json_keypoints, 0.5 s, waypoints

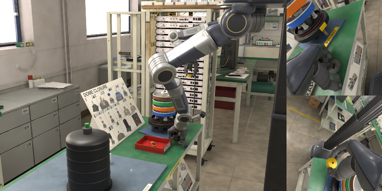R 410 -365 287, 0 0 -100, -95 32 0, 24, tips 15 25 124, 24 64 125, 6 64 125, -10 43 56, -22 42 51. L 336 -19 -3, -10 -9 -99, -68 73 0, 30, tips 16 -16 107, 16 -78 108, 7 -44 74, -10 -41 66, -21 -39 60. Base. Camera -111 1341 611, 42 -87 -25, -90 -44 0
{"right": {"points": [409.9, -364.5, 407.1, 430.3, -371.5, 287.0, 389.0, -357.5, 287.1], "thumb": [14.8, 25.0, 124.0], "index": [23.7, 63.5, 125.0], "middle": [6.0, 63.7, 125.3], "ring": [-10.5, 43.1, 56.1], "little": [-21.9, 41.9, 50.9]}, "left": {"points": [347.8, -8.5, 115.8, 318.9, -1.2, -3.1, 352.9, -37.6, -3.2], "thumb": [15.8, -16.2, 107.0], "index": [15.8, -78.2, 107.7], "middle": [6.5, -43.9, 74.1], "ring": [-10.1, -40.7, 65.9], "little": [-21.4, -39.1, 59.7]}, "base": [0.0, 0.0, 0.000]}

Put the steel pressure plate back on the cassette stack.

{"right": {"points": [410.1, -364.4, 407.1, 423.5, -369.1, 287.1, 396.2, -359.8, 287.2], "thumb": [17.1, 41.9, 120.0], "index": [21.9, 52.6, 121.3], "middle": [5.8, 57.7, 122.9], "ring": [-10.7, 43.4, 56.0], "little": [-21.4, 41.9, 50.8]}, "left": {"points": [348.1, -8.3, 115.4, 321.5, -3.7, -3.5, 351.0, -35.1, -3.5], "thumb": [16.6, -19.8, 106.5], "index": [16.6, -70.0, 107.8], "middle": [6.5, -43.9, 73.4], "ring": [-10.1, -40.8, 65.5], "little": [-21.2, -39.2, 59.4]}, "base": [0.1, -0.1, 0.000]}
